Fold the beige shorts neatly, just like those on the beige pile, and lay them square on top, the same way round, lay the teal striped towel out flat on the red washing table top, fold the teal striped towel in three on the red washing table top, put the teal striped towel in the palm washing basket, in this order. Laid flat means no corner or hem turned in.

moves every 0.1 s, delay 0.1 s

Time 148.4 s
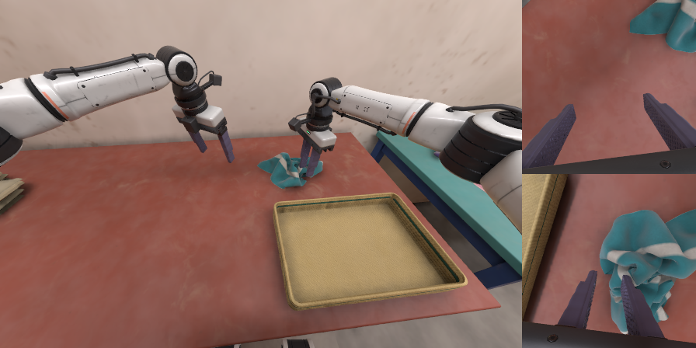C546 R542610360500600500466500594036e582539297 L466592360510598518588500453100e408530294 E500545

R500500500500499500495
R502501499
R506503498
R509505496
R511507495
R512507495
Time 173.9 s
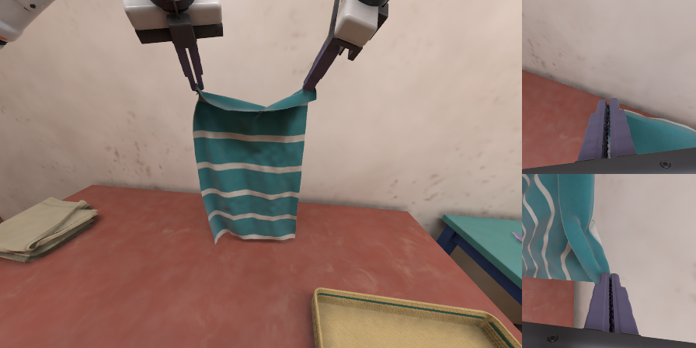C528 R529503362482566573525432569002e586503271 L464503365486565574594486530004e418502290 E508527

hold
hold
hold
hold
R499498503501501500500 L498499504501501500500
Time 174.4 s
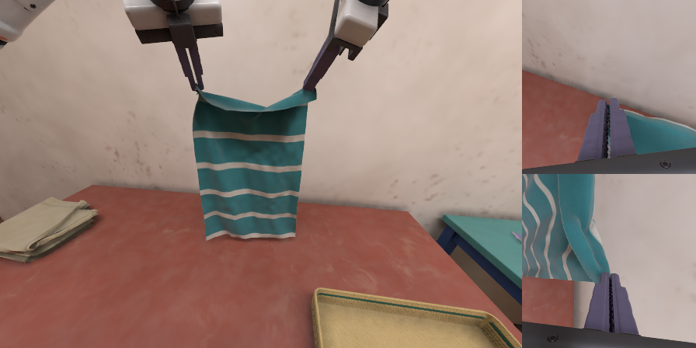C528 R529503362482566573525432569002e586503271 L464503365486565574594486530004e418502290 E508527

R497497507502502500500 L495497509502502501500
R495496511504502500500 L491495515503503502500
R495494514505503500500 L489494519504504502500
R495494516505504501500 L489494520505505501500
R495493516506504501500 L490494520506505502500
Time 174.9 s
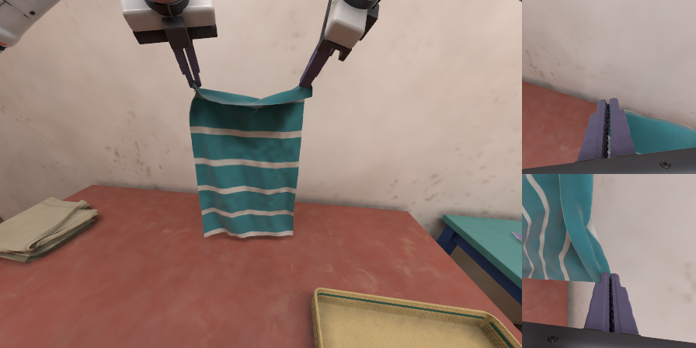C528 R528502366484563576527429565002e582502272 L461501371488562578596487525004e415504290 E508527

R495493516506504500500 L490495521506505502500
R496494516506504500500 L491494521506506502500
R496495517507504501500 L491494521506506502500
R496495518507505501500 L492495522506506502500
R497495519507505501500 L495496522506506502500
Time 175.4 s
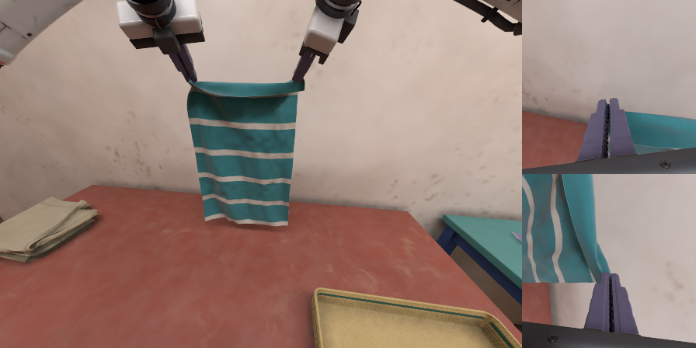C528 R525498376490554584533422554002e577502274 L456498383495553585598488513004e411508291 E508527

R498496519507505500500 L495496522507506503500e494506501
R500497520507504500500 L498497523507506503500e496506501
R502497521507504501500 L501497523507505502500e499507503
R503498521507503501500 L502499524507503501500e501507505
R503499522506503500500 L502500524507503501500
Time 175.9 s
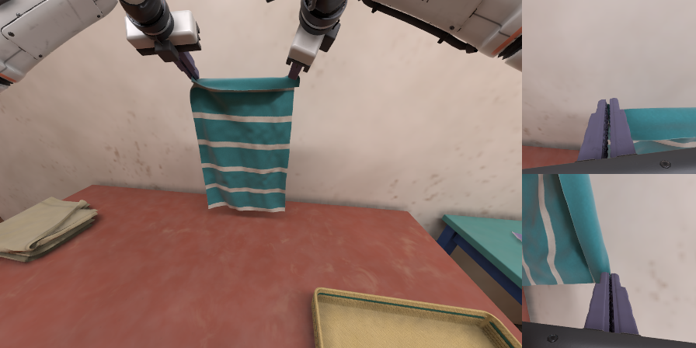C528 R524496387497543590538417541002e570503276 L454496396502542591600492501004e409511292 E508527

R503501522506503499500 L502501523507502501500
R503502522507503500500 L502502522506502501500
R504503523507502500500 L504502522506502501500
R505504522506502500500 L504503520507502500500
R503503517505502500500 L503504516506502500500
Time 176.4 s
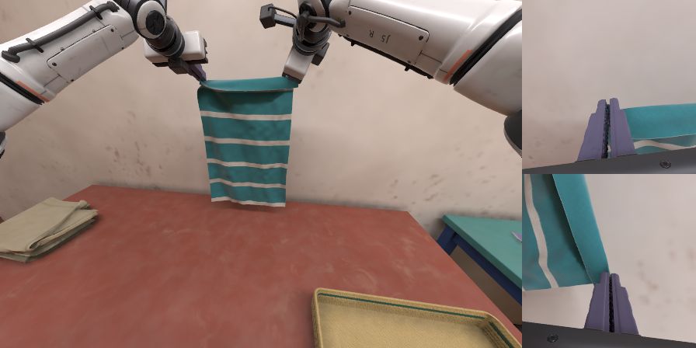C528 R526497399502532595539413529002e564508279 L456497409506531595600494496004e412516296 E508527

R503502511504502500500 L501503510504502501500
R502501505 L501501504
hold
L500500500
hold
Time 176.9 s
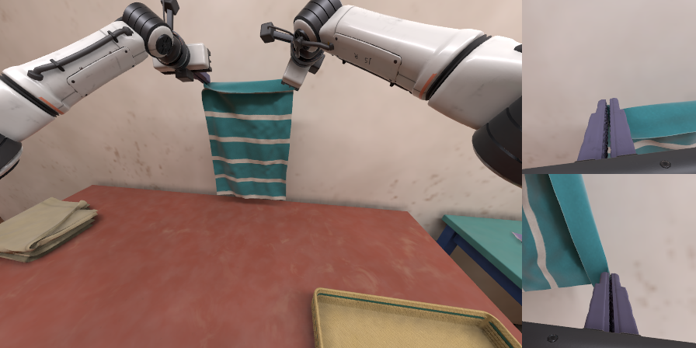C528 R527498405504527596540411523002e561510281 L457498414508525596600495493005e412519297 E508527

hold
hold
hold
hold
hold
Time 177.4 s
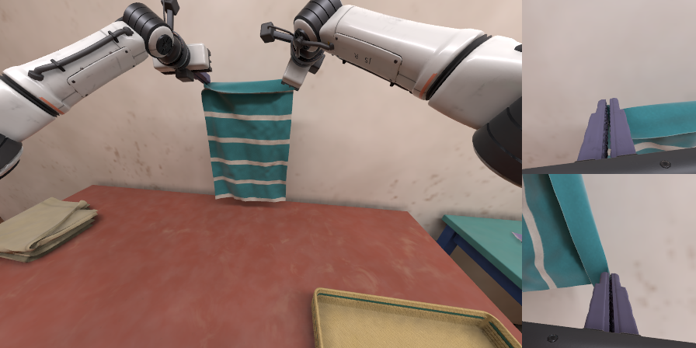C528 R527498404504527596540411523002e561510281 L457498414508525596600495493004e412519297 E508527

hold
hold
hold
hold
hold
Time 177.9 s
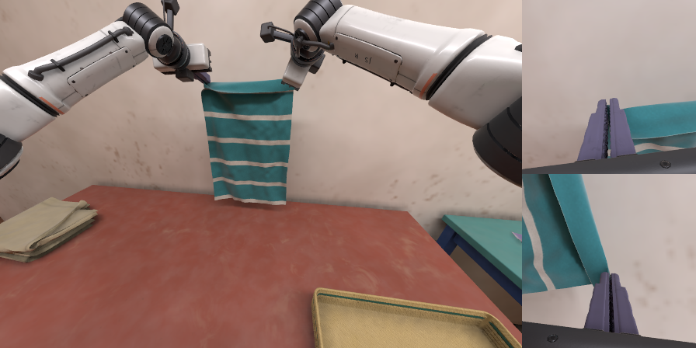C528 R527498404504527596540411523002e561510281 L457498414508525596600495493004e412519297 E508527

hold
hold
hold
hold
hold
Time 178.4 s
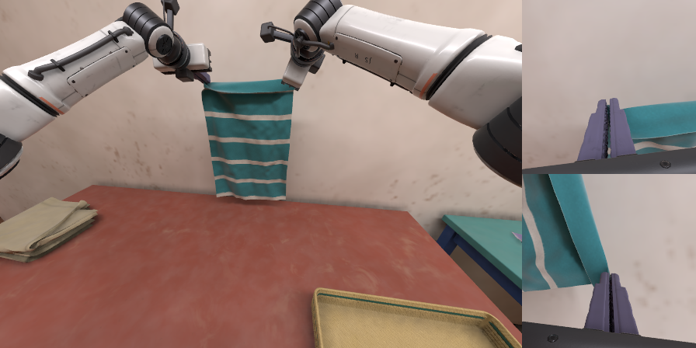C528 R527498404504527596540411523002e561510281 L457498414508525596600495493004e412519297 E508527

hold
hold
hold
hold
hold
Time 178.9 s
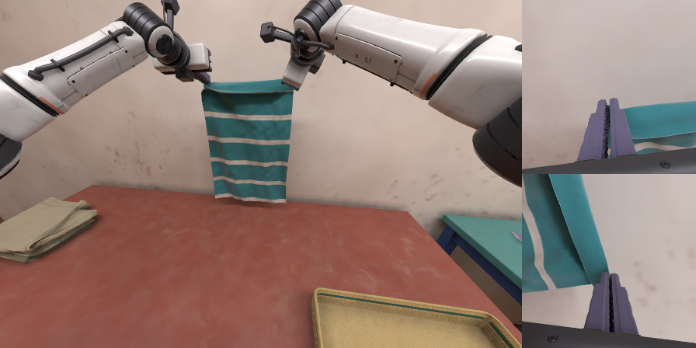C528 R527498404504527596540411523002e561510281 L457498414508525596600495493004e412519297 E508527

hold
hold
hold
hold
hold
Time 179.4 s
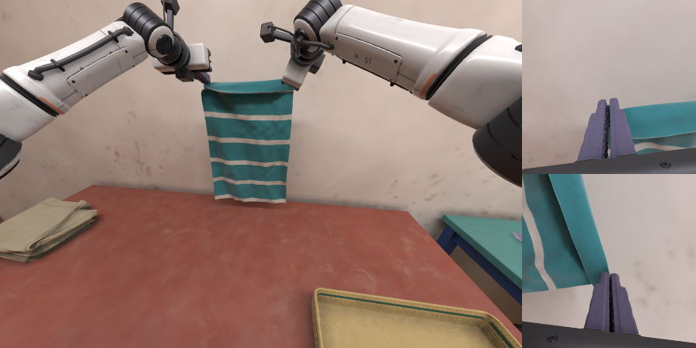C528 R527498404504527596540411523002e561510281 L457498414508525596600495493004e412519297 E508527

hold
hold
hold
hold
hold
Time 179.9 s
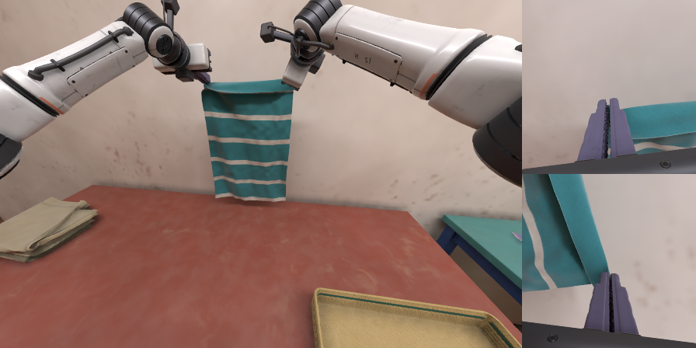C528 R527498404504527596540411523002e561510281 L457498414508525596600495493004e412519297 E508527

hold
hold
hold
hold
hold
